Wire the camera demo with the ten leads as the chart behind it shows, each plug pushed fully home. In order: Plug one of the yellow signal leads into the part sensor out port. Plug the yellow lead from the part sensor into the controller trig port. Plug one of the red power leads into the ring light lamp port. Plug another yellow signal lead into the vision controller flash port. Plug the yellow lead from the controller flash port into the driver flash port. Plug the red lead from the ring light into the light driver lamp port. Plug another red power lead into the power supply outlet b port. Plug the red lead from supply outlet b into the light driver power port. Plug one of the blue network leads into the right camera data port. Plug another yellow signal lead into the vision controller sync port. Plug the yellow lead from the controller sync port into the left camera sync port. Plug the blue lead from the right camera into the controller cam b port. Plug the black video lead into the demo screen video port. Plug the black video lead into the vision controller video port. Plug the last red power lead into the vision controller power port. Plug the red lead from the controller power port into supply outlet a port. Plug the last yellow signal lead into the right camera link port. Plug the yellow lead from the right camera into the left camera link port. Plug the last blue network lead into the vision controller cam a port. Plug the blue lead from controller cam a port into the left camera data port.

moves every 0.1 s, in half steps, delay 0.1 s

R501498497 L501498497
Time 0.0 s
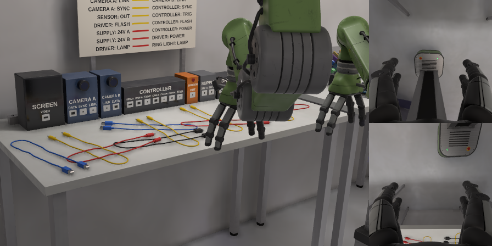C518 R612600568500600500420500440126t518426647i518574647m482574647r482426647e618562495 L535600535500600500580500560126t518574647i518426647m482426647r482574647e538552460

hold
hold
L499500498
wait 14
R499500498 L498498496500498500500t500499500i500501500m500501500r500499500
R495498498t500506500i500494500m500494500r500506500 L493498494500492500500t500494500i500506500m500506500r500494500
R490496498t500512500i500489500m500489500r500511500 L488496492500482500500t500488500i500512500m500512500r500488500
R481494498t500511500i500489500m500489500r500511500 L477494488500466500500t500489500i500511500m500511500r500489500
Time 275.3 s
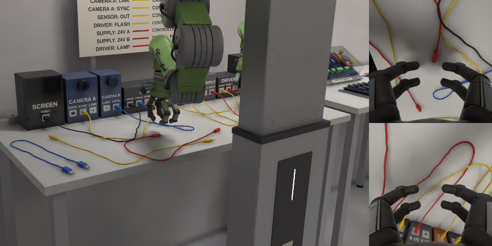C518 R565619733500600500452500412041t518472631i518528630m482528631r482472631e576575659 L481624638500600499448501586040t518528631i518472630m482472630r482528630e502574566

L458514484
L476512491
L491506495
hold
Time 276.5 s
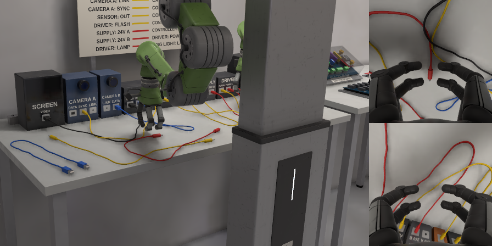C518 R565619733500600500452500412041t518472631i518528630m482528631r482472631e576575659 L474629637499600500460500592027t518520631i518477630m482480630r482520630e503576566

L507528501t500498500i500503500
L502530499500502500500t500500499
L497526497t500497498i500506497m500507497r500493497
L493516494t500499500i500501500m500501500r500499500
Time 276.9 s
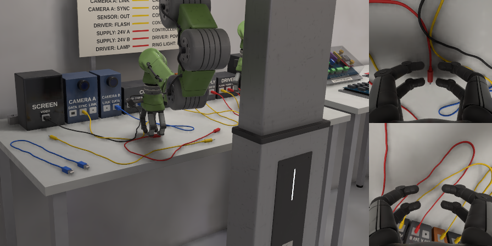C518 R565619733500600500452500412041t518472631i518528630m482528631r482472631e576575659 L475635638500600500464500593022t519520630i518482630m482482630r482518630e503578566

L484508490t500495499i500506498m500506498r500494498
L476502487t500499501i500497502m500497502r500503502
L479500488
L485500491t500502502
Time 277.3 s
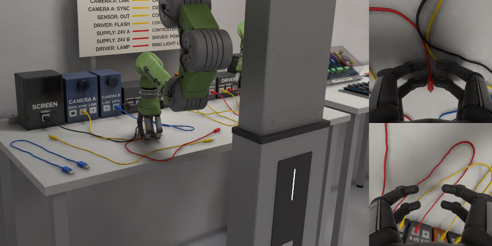C518 R565619733500600500452500412041t518472631i518528630m482528631r482472631e576575659 L472638636500600500464500593015t519517629i518486629m482486629r482514629e504579566

L491502495
L496502495t499501501m500499500
hold
hold
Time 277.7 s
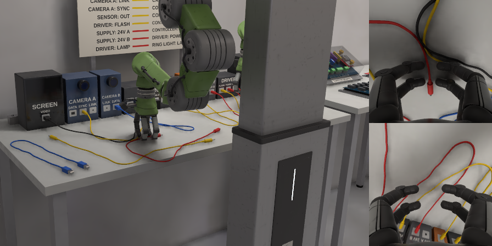C518 R565619733500600500452500412041t518472631i518528630m482528631r482472631e576575659 L470637636500600500464500593020t518518630i518482631m482483631r482518631e504579566

hold
hold
L501502497500496500500t501498501i500503500m500503500r500497500
L503502497500494500500t501495501i500505500m500505500r500495500
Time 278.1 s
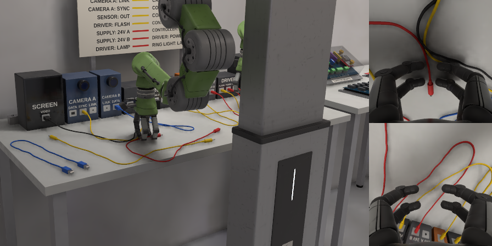C518 R565619733500600500452500412041t518472631i518528630m482528631r482472631e576575659 L470637635499600500464500593020t518518630i518482631m482482631r482518631e504579566

L502504495500492500500i500505500m500505500r500495500
L501504493499490498500t500500499i500505500m500505500r500495500
L501504493499492498500t500501499i500505500m500505500r500495500
Li500505500m500505500r500495500
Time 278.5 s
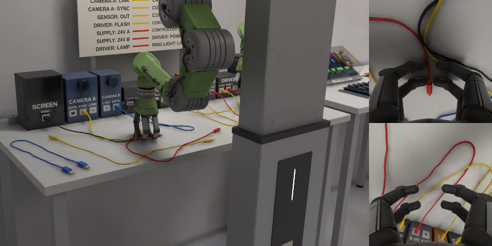C518 R565619733500600500452500412041t518472631i518528630m482528631r482472631e576575659 L470637636499600500459499591014t519517631i518487631m482487631r482513631e504579566

L501504493i500505500m500505500r500495500
Li500505499m500500499r500500499
Li500506499m500499499r500500499
Li500505500e498528505
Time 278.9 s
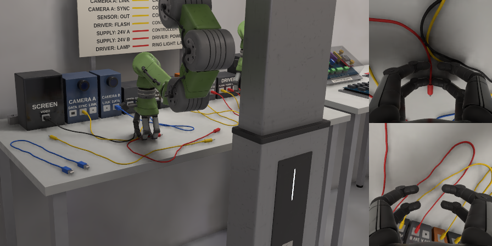C518 R565619733500600500452500412041t518472631i518528630m482528631r482472631e576575659 L470637635499600500458499591010t519519631i518492631m482491631r482510632e504579566

Li500505500e498528505
Lt500496500i500501499m500501500r500498499
Lt500494499i500504497m500505498r500494497
L500502496t500490497i500509494m500511495r500489494
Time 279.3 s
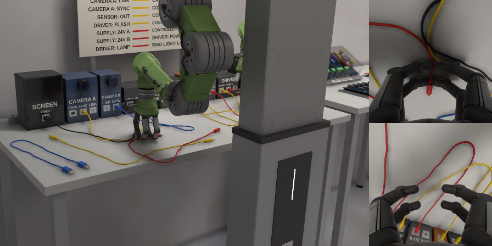C518 R565619733500600500452500412041t518472631i518528630m482528631r482472631e576575659 L470638635499600500458499591006t519519630i518497631m482490630r482510631e504582566

L500496496t500487494i500514491m500515491r500484491
L500488496t500489494i500512491m500515490r500484490
L501470497t500492496i500509495m500511494r500488494
L500456500
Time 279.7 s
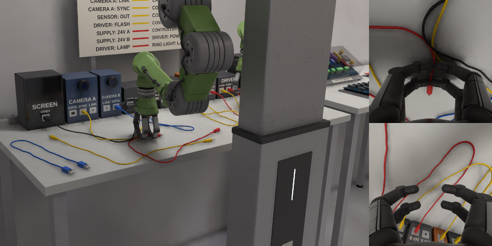C518 R565619733500600500452500412041t518472631i518528630m482528631r482472631e576575659 L470637635500600500457500590000t519513630i518499629m482492630r482508630e504582566

L502458499
L501468497t500491495i500511493m500513493r500487493e496496506
L501482497e498502505
Le497500503
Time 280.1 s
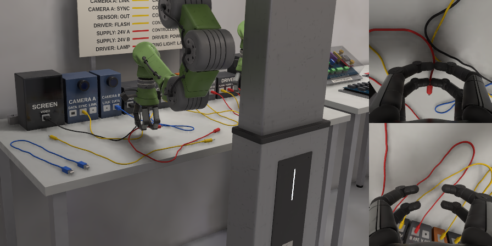C518 R565619733500600500452500412041t518472631i518528630m482528631r482472631e576575659 L470628635500600500457500590000t519513631i518499629m482492630r482508630e504579566

hold
hold
L503490505500492500500
L507480515500484500500
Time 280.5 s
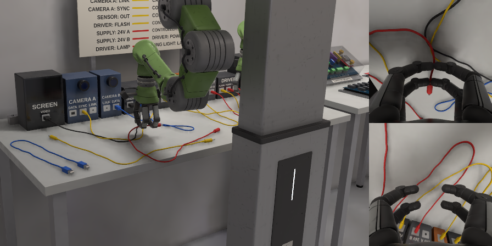C518 R565619733500600500452500412041t518472631i518528630m482528631r482472631e576575659 L470627635500600500457500590000t519513631i518499629m482492631r482508631e503579567

L514466531500476500500
L522454547500466500500
L527446563500456500500t500491495i500512493m500514492r500486492
L531446572502450499500t500490494i500513492m500515491r500484491
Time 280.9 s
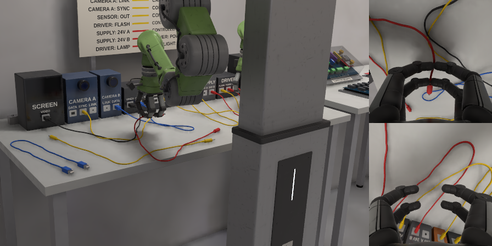C518 R565619733500600500452500412041t518472631i518528630m482528631r482472631e576575659 L474619644499600500438500578000t519513631i518499629m482492631r482508631e501577573

L535454581502446499500t500489493i500515490m500517489r500483489
L537464586500444500500
L539472590502444499500
L540480592502442499500e495488586
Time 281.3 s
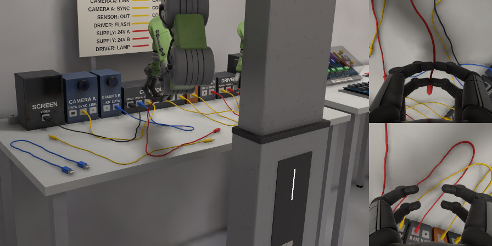C518 R565619733500600500452500412041t518472631i518528630m482528631r482472631e576575659 L481610662499600499412500547000t519513631i518499630m482492631r482508631e497574589

L539490594502440499500e500484586
Re501498502 L539500594502440499500e504488586
L542510595504442498500
L542518595504442500500
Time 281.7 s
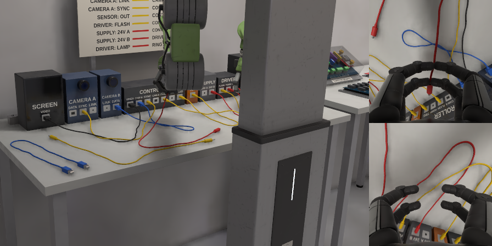C518 R565619733500600500452500412041t518472631i518528630m482528631r482472631e576575659 L490609683500600498400500503000t519513631i518499630m482492631r482508631e497570609

L538528593504444500500
Re499498503 L535538592504444500500e514498577
L534546588504448500500
L529550581504454500500
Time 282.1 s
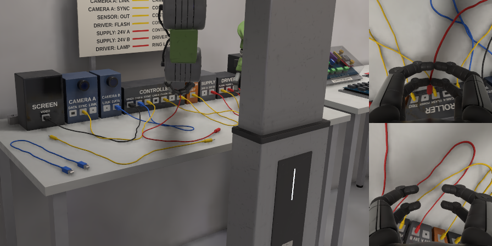C518 R565619733500600500452500412041t518472631i518528630m482528631r482472631e576575659 L499616705499600498408498461000t519513631i518499630m482492631r482508631e499570628

L516550568506464499500
L505546555506474499500
L493536538506486499500
L485522525
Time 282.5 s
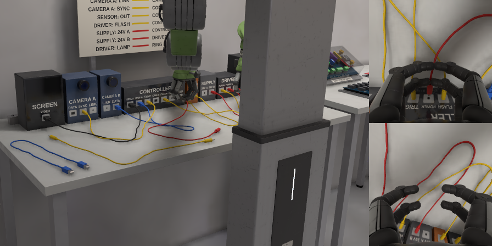C518 R565619733500600500452500412041t518472631i518528630m482528631r482472631e576575658 L502626719499600498420498440000t519513631i518499630m482492631r482508631e501566642

L486514513
L490508507
Lt500490494i500513492m500515491r500485491
Lt500493496i500508495m500511494r500489494
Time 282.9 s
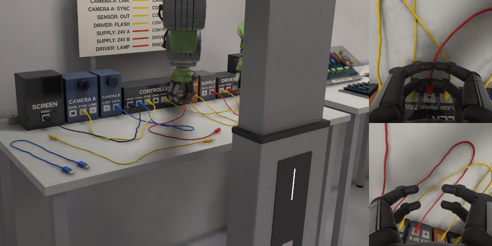C518 R565619733500600500452500412041t518472631i518528630m482528631r482472631e576575658 L499629723499600500420499439000t519513631i518499630m482492631r482508631e500564645

Lt500494496i500507496m500509495r500491495
Lr500490495
Lt500494497
hold
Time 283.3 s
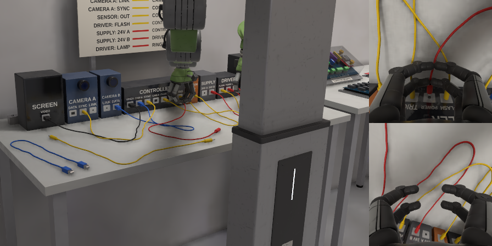C518 R565619733500600500452500412041t518472631i518528630m482528631r482472631e576575659 L499629723499600500420500440000t519513631i518499630m482492631r482508631e500564645

L499496498
L497496499502500499500
L494496501
L493498503
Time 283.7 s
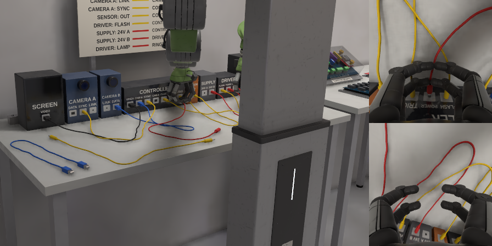C518 R565619733500600500452500412041t518472631i518528630m482528631r482472631e576575659 L499629723500600501420500440000t519513632i518499630m482492631r482508631e500564645

L494498505
L493498508503500501500
L491496509m500510495
L489496509t500493496i500509495m500511494r500488494
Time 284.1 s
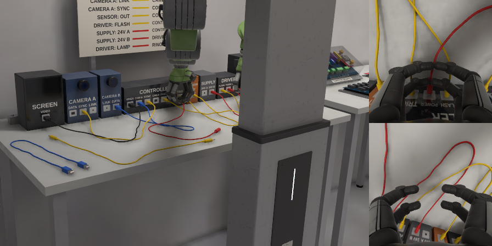C518 R565619733500600500452500412041t518472631i518528630m482528631r482472631e576575658 L498629724500600501420500439000t519513632i518499630m482492631r482508631e499562646

L488494512t500492495i500511494m500513493r500487493
L486492513t500490494i500512492m500514491r500485491
L486490513t500489493i500514491m500516490r500484490
L486490513t500488492i500515489m500518488r500482488
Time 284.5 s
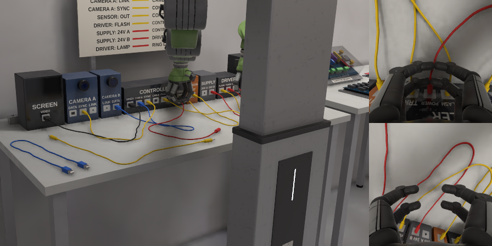C518 R565619732500600500452500412041t518472631i518528630m482528631r482472631e576575659 L497629726500600501420500440000t519513632i518499631m482492632r482508632e499560648

L493496503
L496498500
L498498496
L499500494
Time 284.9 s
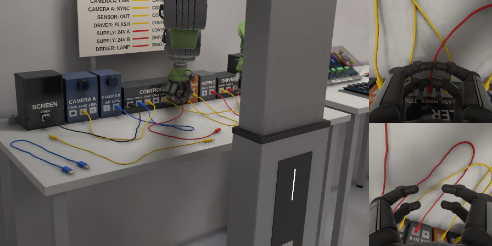C518 R565619733500600500452500412041t518472631i518528630m482528631r482472631e576575659 L497629726500600502420501440000t519513632i518500631m482492632r482508632e499560648

L501500493
Lt500488492r500482488
hold
hold
hold
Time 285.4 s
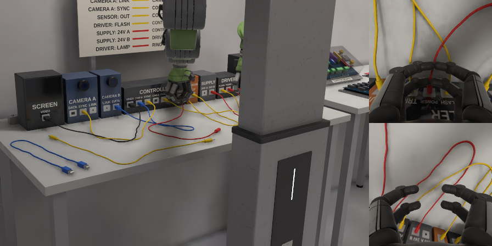C518 R565619733500600500452500412041t518472631i518528630m482528631r482472631e576575659 L497629726499600502420501440000t519513632i518499631m482492632r482508632e499562647

Lt500494495i500505494m500510493r500491493
Lt500506500i500487499m500493498r500507498
Lt500514499i500474500m500482499r500519499
L500498496t500517500i500473501m500479500r500521500
Lt500510500i500483501m500482501r500518501
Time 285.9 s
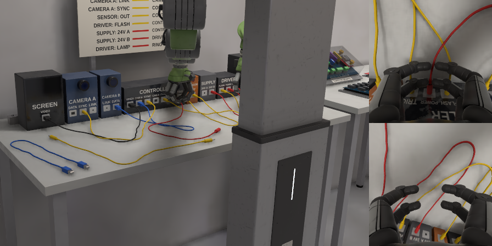C518 R565619733500600500452500412041t518472631i518528630m482528631r482472631e576575658 L497629726499600502420501440014t519518631i518489630m482487629r482513630e499562647

Lm500491500
Lm500495500
hold
Lm500497501r500503501
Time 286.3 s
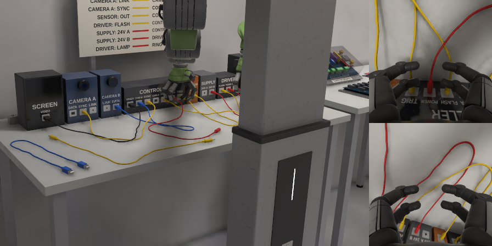C518 R565619733500600500452500412041t518472631i518528630m482528631r482472631e576575659 L497629726499600502420501440040t519528631i518472631m482472630r482529630e499561647

hold
Lm500497502
L500500496m500498502r500502501
L501500493
L503498492
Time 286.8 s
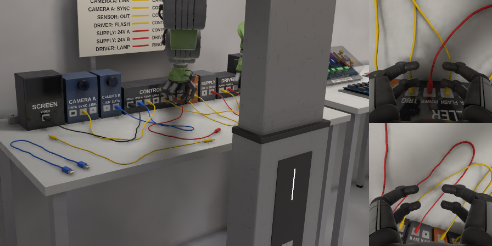C518 R565619733500600500452500412041t518472631i518528630m482528631r482472631e576575659 L497629726499600502420501439040t519528631i518472631m482471630r482529630e499562647

L504492489m500499501r500501501
L505484487
L504474480m500501500r500498500
R497498495 L501470469497502499500m500502499
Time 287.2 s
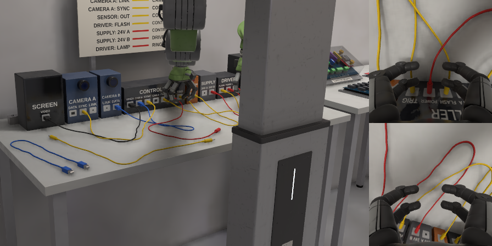C518 R565619733500600500452500412041t518472631i518528630m482528631r482472631e576575659 L498627724499600502420501440040t519528631i518472631m482470631r482531631e499563645

R487498486500508500500 L487476449497506499500
R473498475500516500500 L472482429497510499500
R450500459500528500500 L458490414497514499500
R430502444500538500500 L449492407498514501500
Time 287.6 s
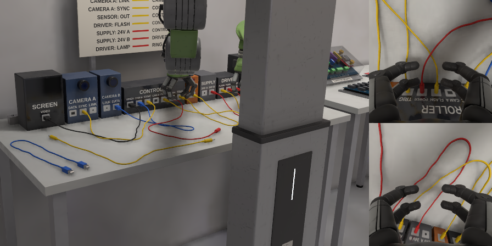C518 R562619731500600500447500415041t518472631i518528630m482528631r482472631e575575656 L496622714500600501418501443040t519528631i518472631m482471631r482529631e498571636

R420502436500544500500e491504460 L445494404498514501500
R418504432500548500500e492508464 L443496405498516501500e489510461
R418506432500548500500 L444498407496516502500
R423506432498548501500e496510471 L446498406498516501500e492512459
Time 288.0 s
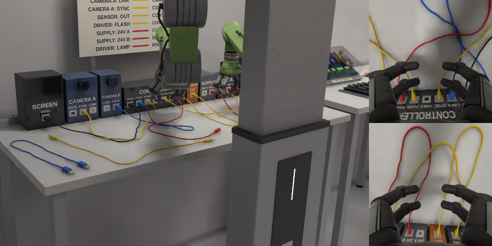C518 R546620717501600500423501437041t518472631i518528630m482528631r482472631e573575647 L484621694500600501412501453040t519528631i518472631m482471631r482529631e494578620

R435504424499548503500 L446496406497516499500
R450504415499548503500e513512461 L446496406500516500500
R469504404498548501500 L445496404498516501500
R485504399498546501500e534510449 L448494405496514502500
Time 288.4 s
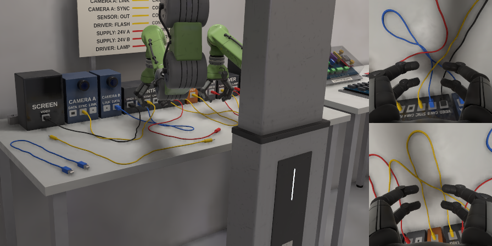C518 R531621701500600501405501469041t518472631i518528630m482528631r482472631e575577639 L473620674501600502407501464040t519528631i518472631m482471631r482529631e492582602

R495504399498546501500 L454494404496516502500
R501506401498546501500e547508454 L460496404498516501500
R502506400498544501500e551508461 L474498404498514501500
R502506400498544501500e553506471 L488498411496514502500
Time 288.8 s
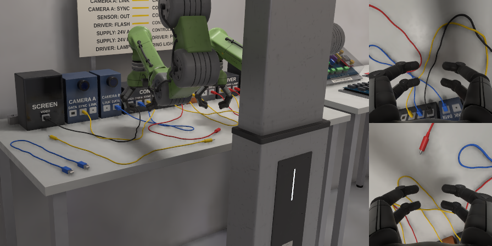C518 R529622679500600501400500504041t518472631i518528630m482528631r482472631e584578628 L463619654500600502403501475040t519528631i518472631m482471631r482529631e494581587

R502506404497542499500e550508484 L497496431496510502500e526478446
R500510410496536500500e544512495 L502498453498506501500e520480462
R495514423496528502500e533512505 L503500477497504499500
R493518442497518499500e522512510
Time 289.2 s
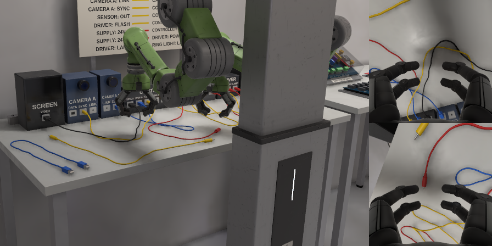C518 R529623659500600501406500534041t518472631i518528630m482528631r482472631e595580624 L462618638500600501402500482040t519528631i518472631m482471631r482529631e499579575

R491516462497508499500e511506510
R493512479e504506505
R497506488
L501500497
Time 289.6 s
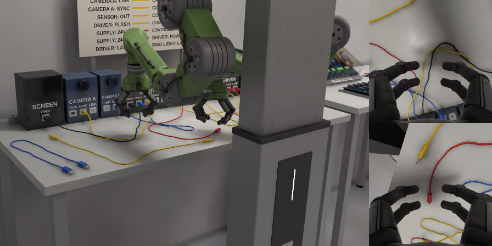C518 R528627650501600500409500542041t518472631i518528630m482528631r482472631e599582626 L462618638500600500401501483040t519528631i518472631m482471631r482529631e499578575

hold
hold
hold
hold
R501500502
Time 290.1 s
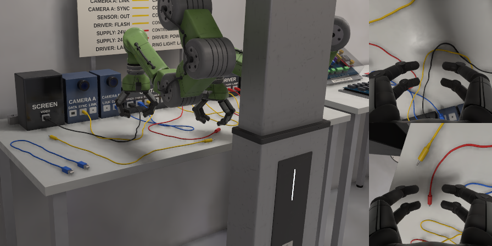C518 R528627649500600500409501542041t518472631i518528630m482528631r482472631e599582626 L462618638500600500401501483040t519528631i518472631m482471631r482529631e499578575

L501500502
hold
L502500499
hold
